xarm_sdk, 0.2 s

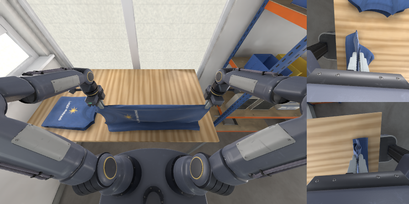R 394 -316 222, -3 0 -100, -100 0 3, 4. L 395 306 222, -3 0 -100, 100 1 -3, 6. Base. Head 0 54. Camera 45 0 754, 58 0 -81, 0 -100 0
right.set_servo_cartesian([394.1, -316.2, 222.4, 178.4, -0.1, -90.0])
right.set_gripper_position(35)
left.set_servo_cartesian([394.8, 305.6, 222.3, -178.5, -0.2, 90.3])
left.set_gripper_position(49)
base.move(0.0, 0.0, 0.0)
head.move(0.0, 54.4)

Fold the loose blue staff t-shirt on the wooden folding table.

right.set_servo_cartesian([406.6, -317.1, 207.7, 177.3, -0.1, -90.0])
right.set_gripper_position(19)
left.set_servo_cartesian([407.2, 306.7, 207.5, -177.7, -0.2, 89.8])
left.set_gripper_position(32)
